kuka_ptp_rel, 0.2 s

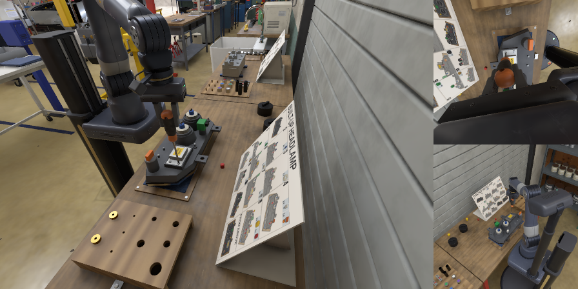R joints 37 23 85 0 73 44, 398 -257 1112, 0 0 -100, -99 -16 0, 32. Torso joints 561. Base. Camera 649 -701 1417, -20 76 -63, 97 23 -3

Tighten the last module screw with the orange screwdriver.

PTP_REL {A1 0.02, A2 -0.27, A3 0.37, A4 -0.17, A5 -0.50, A6 18.56}
GRIP(0.0)
